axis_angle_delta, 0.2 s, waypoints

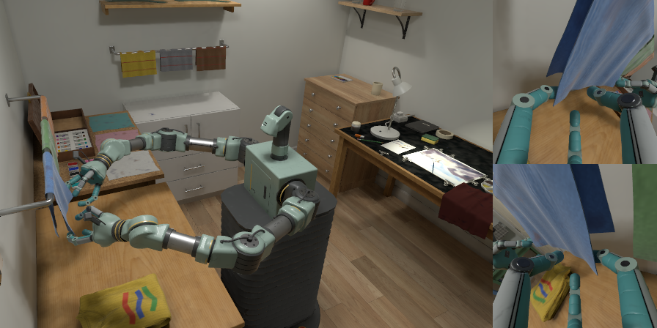R 763 -83 1101, 66 70 -28, 20 -52 -83, 41, tips 0 -28 146, 26 15 146, -24 14 147. L 764 94 1105, 66 -70 -27, -20 -51 84, 43, tips 0 30 146, 26 -15 146, -25 -15 147. Base. Camera 720 1030 1822, -41 -76 -50, -89 45 4

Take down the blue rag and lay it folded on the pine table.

right position: 0.4 -0.5 0.0; rotation: 0.41 -0.90 -0.14 0.4; gripper: 2.6; thumb: 0.0 0.8 0.0; index: -0.6 -0.3 0.0; middle: 0.8 -0.5 0.0
left position: 0.5 0.5 0.1; rotation: 0.87 0.12 -0.47 0.8; gripper: 3.0; thumb: 0.0 -0.7 0.0; index: -0.6 0.4 0.0; middle: 0.7 0.4 0.0
